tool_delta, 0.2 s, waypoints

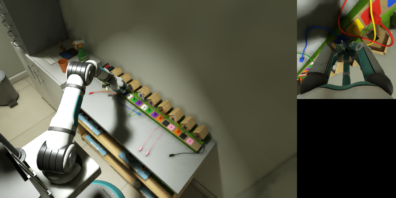R -122 1130 1036, 42 85 33, 66 -53 53, 11, tips 0 -14 147, 13 -4 146, 8 11 147, -8 11 147, -13 -4 147. Base. Camera 1203, 4 77 64, 100 -6 0

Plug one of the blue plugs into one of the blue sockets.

R497503506499499501489t500500501i500500500m491498497r508500497l501500500 B500500500
